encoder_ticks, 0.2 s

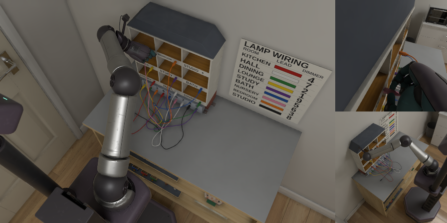R joints -16 51 39 63 106 -91 -24, 653 232 304, 50 1 -87, 2 -100 0, 0, tips 16 36 106, 19 56 108, 6 45 63, -10 43 56, -23 42 50. Torso joints 734. Base. Camera -88 -369 1327, 43 30 -85, 51 -86 -5
1865,2634,2492,2765,3250,1008,1777,0,16,36,106,19,56,108,6,45,63,-10,43,56,-23,42,50,734,0,0,2048

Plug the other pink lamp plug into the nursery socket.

1863,2642,2490,2746,3245,1010,1767,0,20,54,94,23,38,95,6,45,63,-10,43,56,-22,42,50,734,0,0,2048
